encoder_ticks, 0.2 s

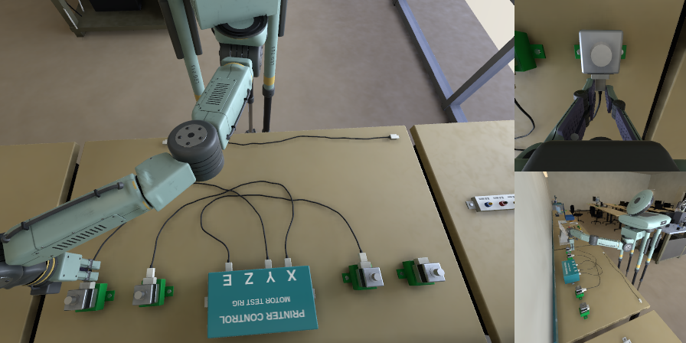R joints 26 101 96 53 -103 -91 -64, 635 -533 57, 0 -1 -100, -25 -97 1, 16. Torso joints 618. Base. Camera 791 -156 711, -39 15 -91, 32 95 1
2340,3201,3141,2656,881,1008,1320,16,618,0,0,2048

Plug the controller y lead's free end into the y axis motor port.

2344,3201,3141,2648,879,999,1324,27,618,0,0,2048
